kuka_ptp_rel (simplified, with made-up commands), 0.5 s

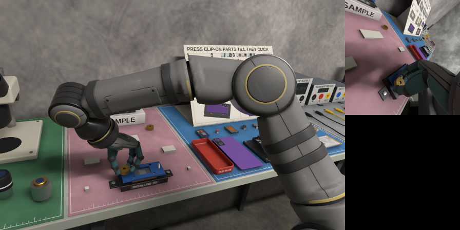R joints 9 34 45 84 -47 101 142, 468 73 42, 0 1 -100, -21 -98 -1, 18, tips 13 23 105, 20 53 106, 5 54 106. Torso joints 336. Base. Camera 107 358 407, 57 -70 -43, -75 -65 7

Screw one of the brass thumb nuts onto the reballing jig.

PTP_REL {A1 -6.41, A2 -4.00, A3 -10.53, A4 1.46, A5 4.60, A6 -4.30, A7 -4.96}
GRIP(23.8)
SET_thumb({thumb_x -1.0, thumb_y -14.8, thumb_z 3.4})
SET_index({index_x 1.1, index_y 8.1, index_z 1.3})
SET_middle({middle_x 0.1, middle_y 10.3, middle_z 2.8})
